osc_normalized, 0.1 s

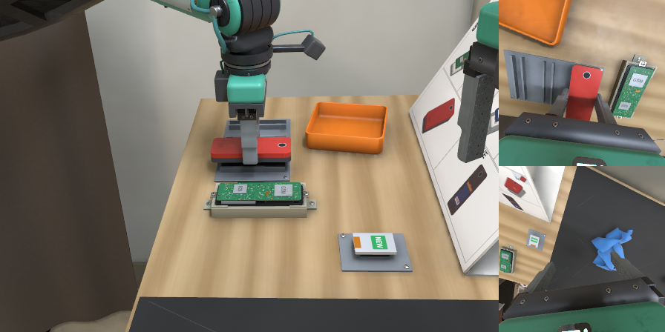R 561 -450 213, 0 0 -100, 0 -100 0, 110. L 553 -4 38, 0 1 -100, -52 -85 -1, 49. Camera 213 -684 452, 38 77 -51, 88 -47 -5

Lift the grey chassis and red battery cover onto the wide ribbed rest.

[0.000, 0.000, 0.000, 0.000, 0.000, 0.000, -1.00, 0.004, 0.006, -0.035, 0.000, 0.000, 0.000, 0.28]
